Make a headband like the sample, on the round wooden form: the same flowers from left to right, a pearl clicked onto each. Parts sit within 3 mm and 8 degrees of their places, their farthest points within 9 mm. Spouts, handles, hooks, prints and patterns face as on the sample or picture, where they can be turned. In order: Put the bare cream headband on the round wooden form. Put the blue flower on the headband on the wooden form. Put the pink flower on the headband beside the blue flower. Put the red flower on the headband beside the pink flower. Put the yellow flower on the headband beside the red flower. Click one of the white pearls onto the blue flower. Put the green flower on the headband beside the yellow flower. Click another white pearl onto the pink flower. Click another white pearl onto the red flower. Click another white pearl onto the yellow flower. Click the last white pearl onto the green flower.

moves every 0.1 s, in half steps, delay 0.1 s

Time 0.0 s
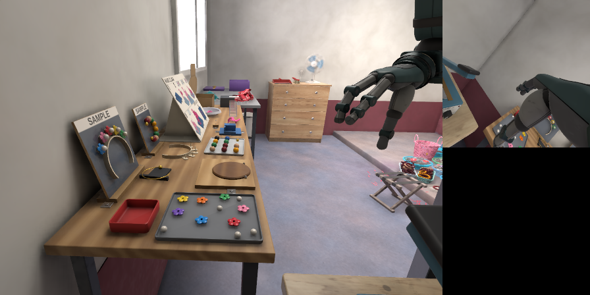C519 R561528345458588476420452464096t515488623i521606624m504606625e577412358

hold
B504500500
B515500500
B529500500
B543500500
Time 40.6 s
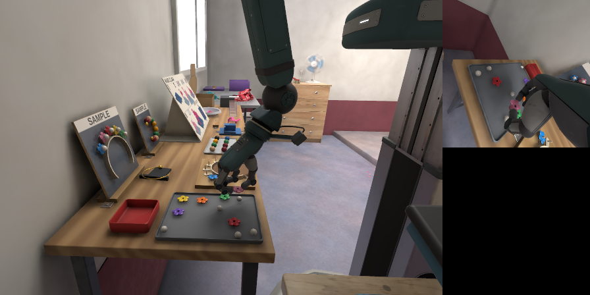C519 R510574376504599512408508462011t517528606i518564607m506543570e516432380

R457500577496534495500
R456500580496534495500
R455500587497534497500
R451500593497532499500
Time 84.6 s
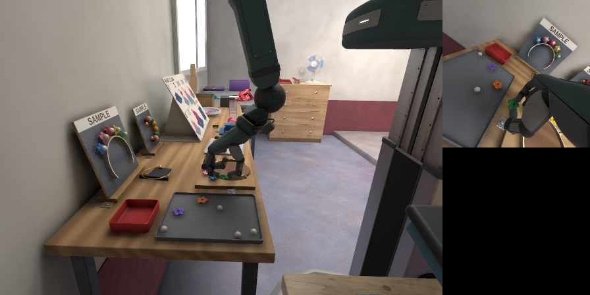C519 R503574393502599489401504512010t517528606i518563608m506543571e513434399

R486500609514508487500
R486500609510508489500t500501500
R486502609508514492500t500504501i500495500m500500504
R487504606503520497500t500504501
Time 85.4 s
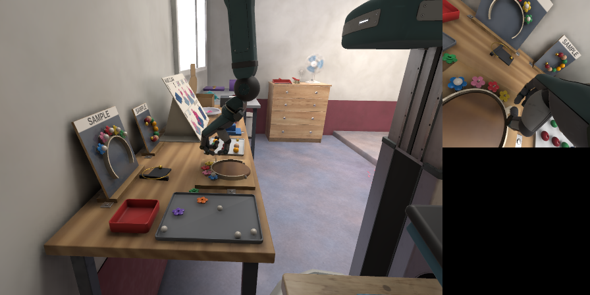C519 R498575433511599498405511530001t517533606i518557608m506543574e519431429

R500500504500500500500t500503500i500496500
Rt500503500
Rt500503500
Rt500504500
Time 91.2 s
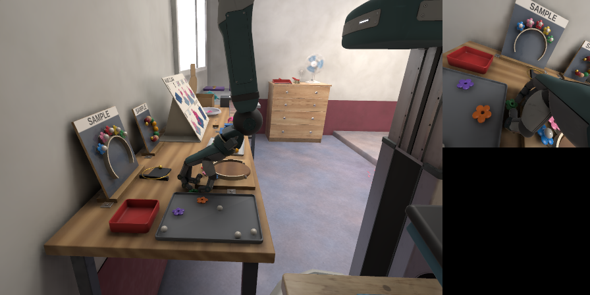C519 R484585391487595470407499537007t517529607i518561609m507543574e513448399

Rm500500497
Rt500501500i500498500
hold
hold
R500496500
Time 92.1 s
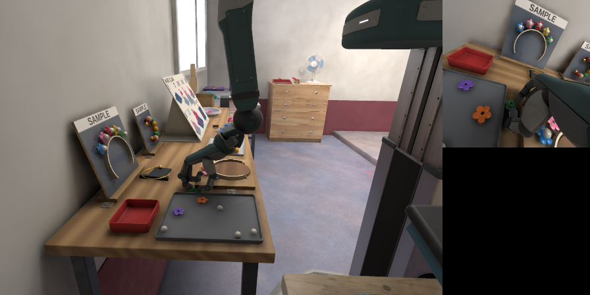C519 R484584391487595470407499537007t518529607i518560608m507543571e513447399

hold
R500496500
R500482500e500482500
R500466500e500466500
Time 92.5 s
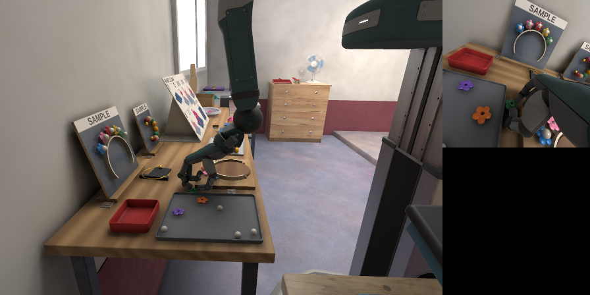C519 R484583391487595470407499537007t518530607i518561609m507543570e513447399

R500456500e500456500
R502460499e500460500
R502472499e499470498
R500488500e499488498
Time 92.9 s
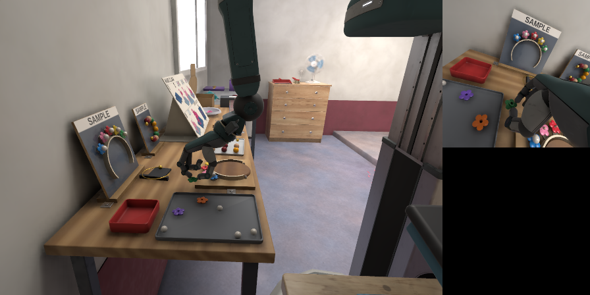C519 R484574391487595470407499537007t518530607i518561609m507543570e513439399

hold
hold
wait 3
R500498500
hold
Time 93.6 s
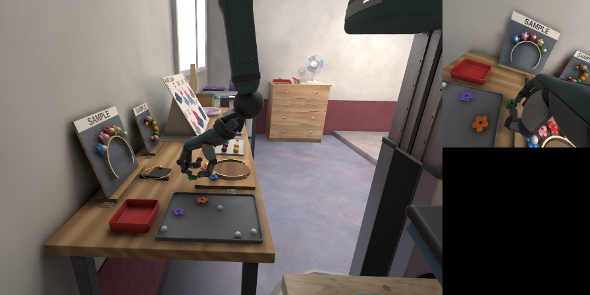C519 R484574391487595470407499537007t518530607i518561609m507543570e513437399

hold
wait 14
R500500500503496503500
R501500497509490505500
R506500493514482507500
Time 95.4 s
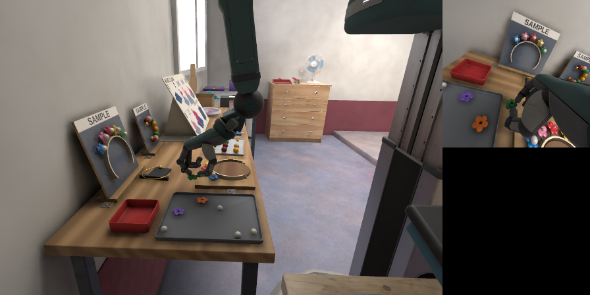C519 R484573391487595471407498536007t518530607i518561609m507543570e513437399

R511500486519476509500
R515498480521472513500
R517498475521470513500
R520498472521470513500
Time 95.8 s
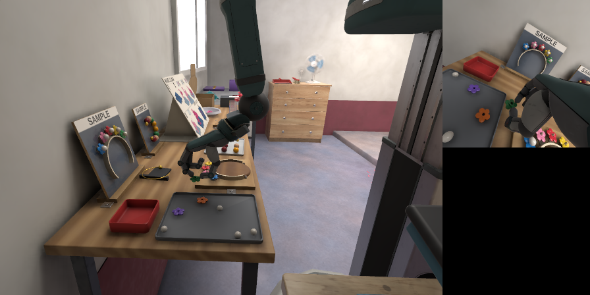C519 R486573389485597480403488520007t518530607i518561609m507543570e513439397

R524498470519472514500
R527498467519472514500
R526498465519470514500
R528498464519470514500
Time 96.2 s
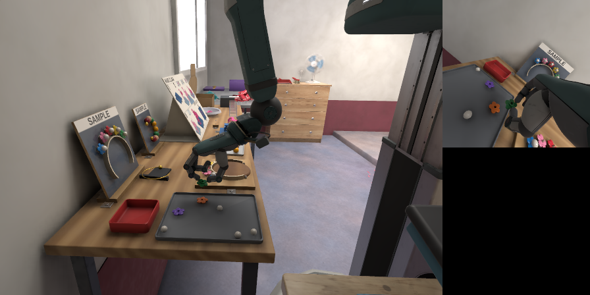C519 R491573383478597491403478496007t518530607i518561609m507543570e513442391

R528496464519472514500
R529496466519472514500
R529496466519472514500
R531496465519472514500
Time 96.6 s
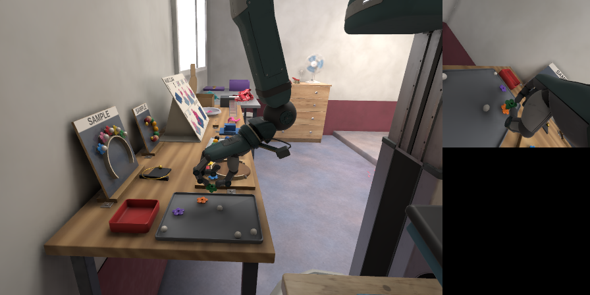C519 R496572376470595500409471472007t518530607i518561609m507543570e515445383

R529496466520472515500
R526496469520472515500
R524494470521472517500
R523494473519474518500
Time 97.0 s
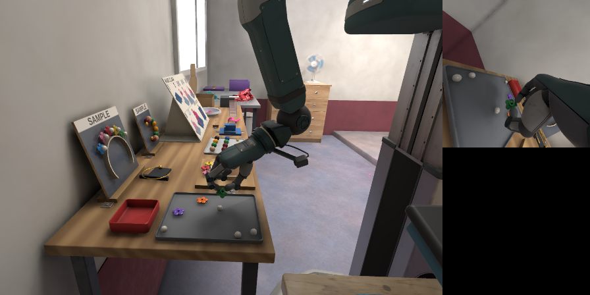C519 R501571370459591506420467450007t518530607i518561609m507543570e517448376

R521494478520476520500
R516494482520476522500
R512496488522478521500
R508496492522480521500
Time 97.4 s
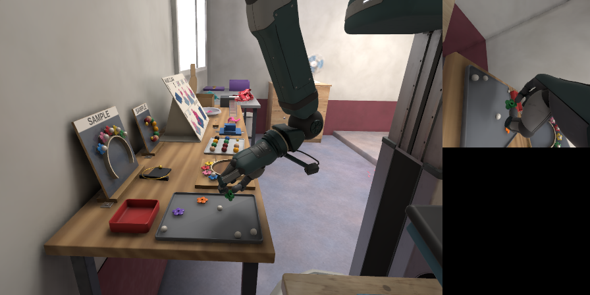C519 R505569365445583511436466431007t518530607i518561609m507543570e520452370

R505494496523482523500
R504494498524484525500
R502494499524484525500
R502496499524484525500
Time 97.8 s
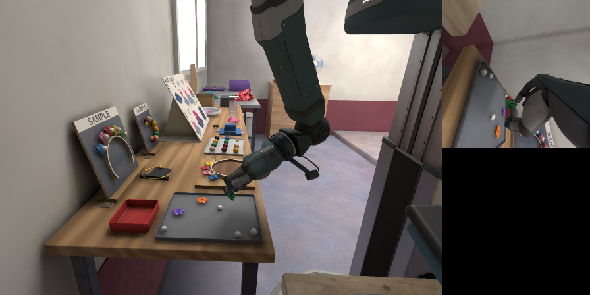C519 R506568365430570516451470418007t518530607i518561609m507543570e521456368

R504496498524486525500
R504498500524486525500
R503498501524488525500
R502498499525488526500
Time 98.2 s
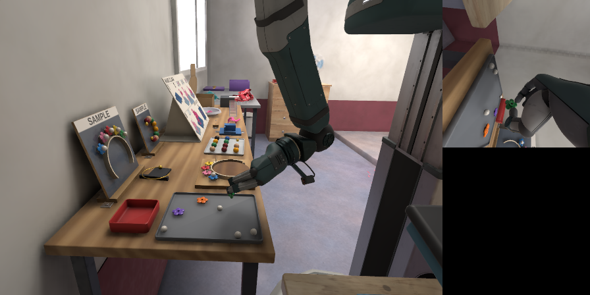C519 R506566364417553518465478409007t518530607i518561609m507543570e523461367

R503500501525488526500
R503502501525490526500
R501502502525492526500
R500502500526492526500
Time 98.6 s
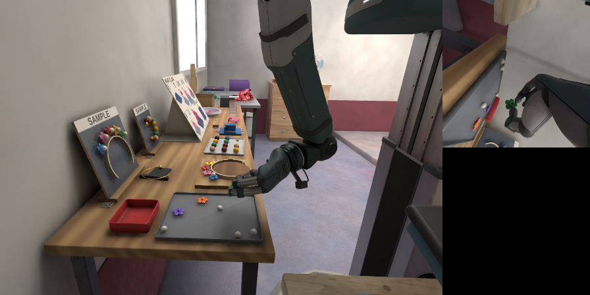C519 R506566364408533519476490403007t518530607i518561609m507543570e526467366

R502504499526492524500
R502504499520494520500
R501502502513498514500
hold
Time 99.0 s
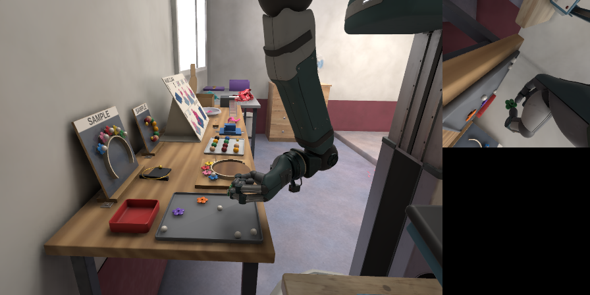C519 R506566364403513518482503402007t518530607i518561609m507543570e528473366

R500500500
R502500499500500500500
hold
R500502500
R500512500e500510500
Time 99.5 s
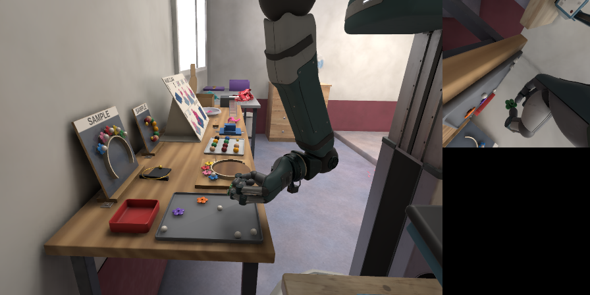C519 R506565364402509518482505402007t518530607i518561609m507543570e529474367

R500526500e500526500
R500540500e500540500
R500542500e500542500
R500536500e497536499
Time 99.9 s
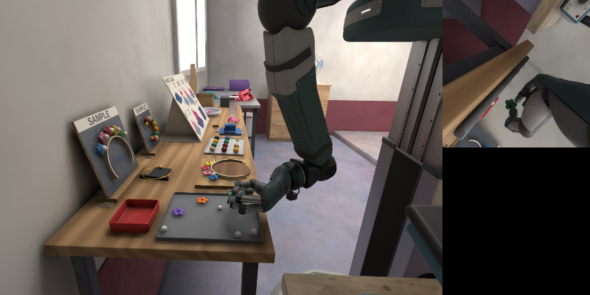C519 R506572364402510518482505402007t518530607i518561609m507543570e529479367

R500520500
hold
hold
hold
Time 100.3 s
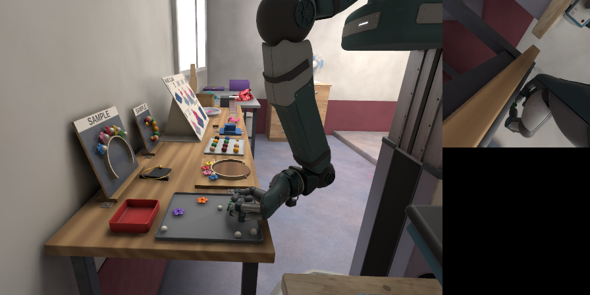C519 R506575364402509518482505402007t518530607i518561609m507543570e529484367

hold
R500504500
R500508500
R500508500
R500506500
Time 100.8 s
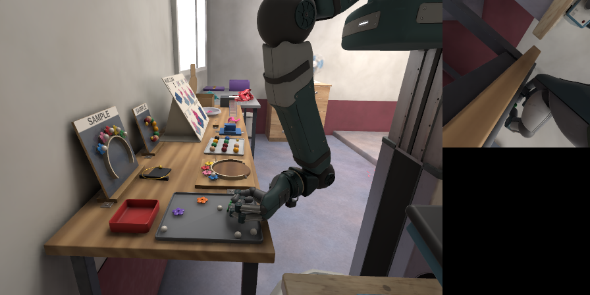C519 R506576364402510518482505402007t518530607i518561609m507543570e529484367

R502504499
R504502500
R503500501500500500500
hold
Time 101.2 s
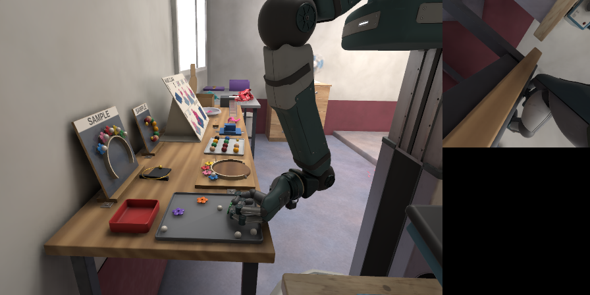C519 R506577364402509518482505402006t518530606i518561608m507543570e530485367

hold
Rt499500500i501498499
R502500499t500499500i500499500
Rt500498500i500502500
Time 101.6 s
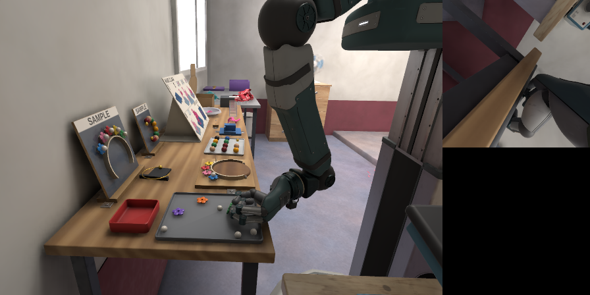C519 R506577365402510518482505402006t518530606i518561608m507543570e530485367

Rt500496500i499505500
Rt499492500i498511499m500500501
Rt499494500i499509499m500500502
Rm500500503
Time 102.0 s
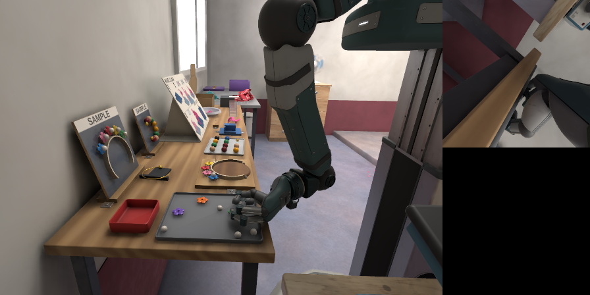C519 R507577364402510518482505402013t517526606i517566608m507543570e530485367

hold
Rm500500502
R502500499500500500500
hold
R502500499
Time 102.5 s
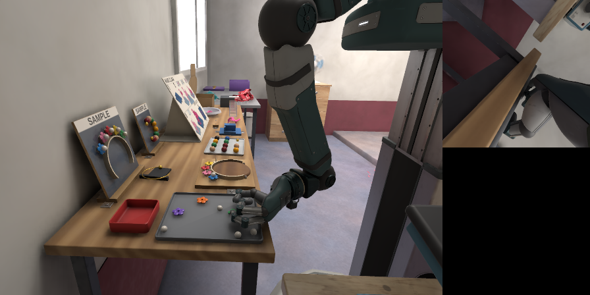C519 R507577364402510518483505402019t517523606i517571607m507543574e530485367

R502500499
R503500501500500500500
hold
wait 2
R500498500498500494500t500502500i500499500
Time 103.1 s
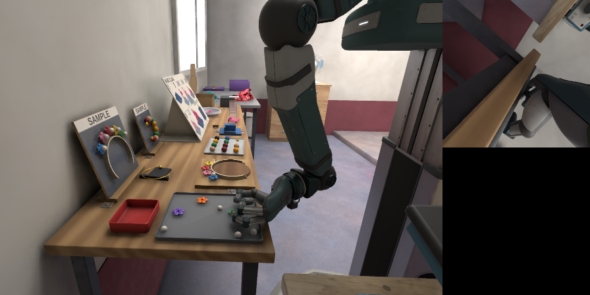C519 R507577364402510518483505402019t517523606i517571607m507543574e530486367

R500494500493502488500m500501498
R497492499487504480500t500501500m500501500
R498490501482506473500t500501500i500499500m500500499
R498486501480508469500t501500500m500500501
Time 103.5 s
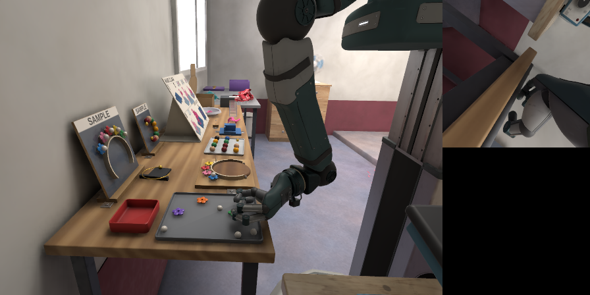C519 R507577364403519518482502402018t517524606i517571607m507544573e528482366

R497486499481510467500
R497486499481510467500t500499500
R500488500480512469500
R500490500480514469500
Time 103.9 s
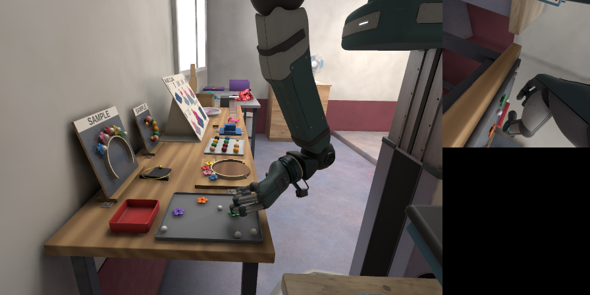C519 R507575364412543520474493404017t517524606i517570607m507544574e524471365

R500490500482514469500
R498490501482516469500
R498494501483516470500
R500496500483518470500
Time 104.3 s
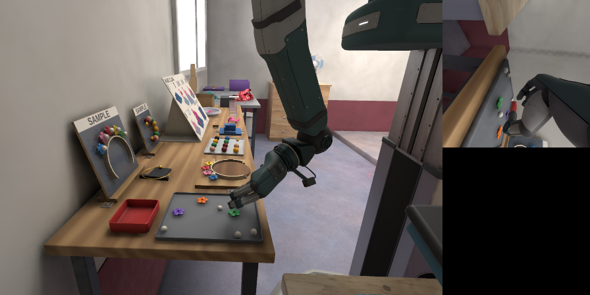C519 R508574364426564521462487408018t517524606i517570607m507544574e521460365

R501496502483518470500
R501498502483520470500
R500500500483520470500
R498500501484522472500
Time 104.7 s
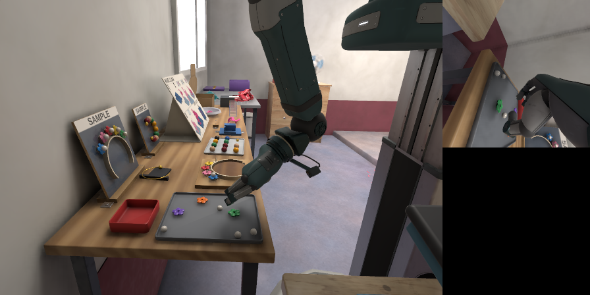C519 R508574364445581521447485416018t517524606i517570607m507544574e520451366

R498500501485522471500
R498500501486524473500
R496500502486524473500
R496502502486526473500
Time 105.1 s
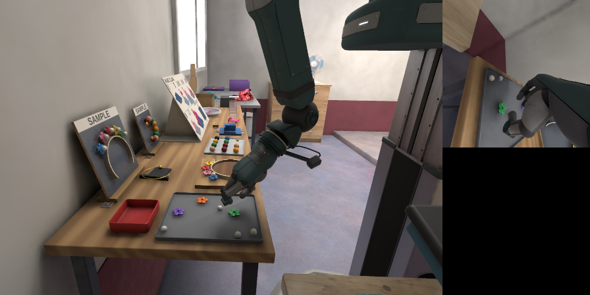C519 R509574364466592518432489428018t517524606i517570607m507544574e519443368

R496504502487524475500
R496504500492520482500
R496502502494514487500
R498500501
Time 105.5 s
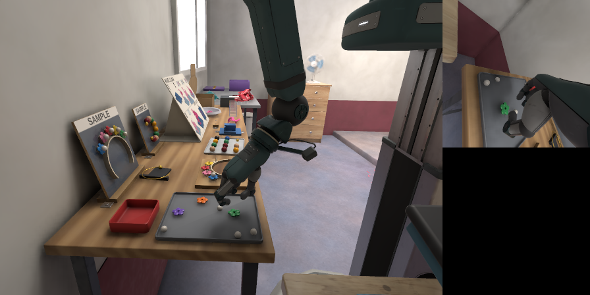C519 R509575364485598514419496441018t517524606i517570607m507544574e519438370

R500500500499502498500
hold
hold
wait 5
R501514502
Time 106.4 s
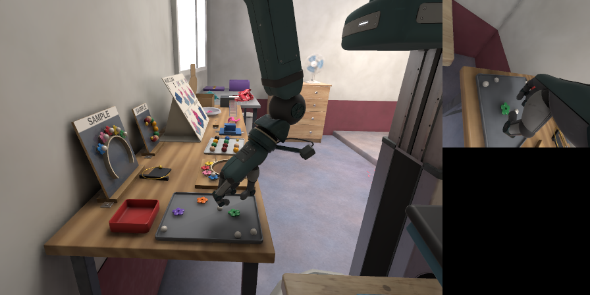C519 R509575364488598513417497444018t517524606i517570607m507544574e519437370

R501528502
R501534502
R501532502
R501524502
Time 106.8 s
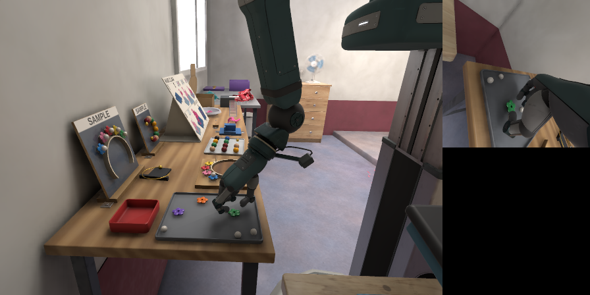C519 R509581365488598513417498444018t517524606i517570607m507544574e519442370

R500514500
R500508500
hold
hold
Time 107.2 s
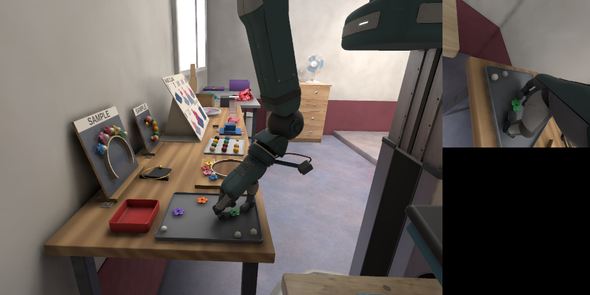C519 R509584365488598513417497444018t517524606i517570607m507544574e518446370

Rt501505500i501495500
hold
hold
Ri500496500
Rt500498500i499500500
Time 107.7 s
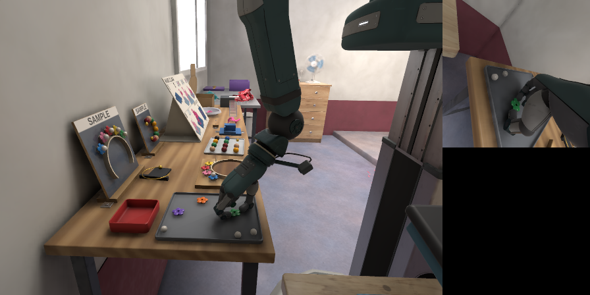C519 R509584365488598513417498444012t517527606i518566607m507544574e518446370

Ri500499500m500500499
Rt499500500i500499500m500500498
Rt500501500i500498500m500500497
hold
hold
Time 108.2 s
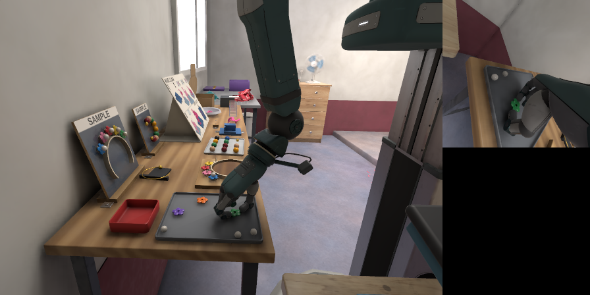C519 R509584365488598513417497444012t517526606i518564608m507544571e518446370

Rt500501500
R500498500
R500490500
R499478503
R497458514500504500500
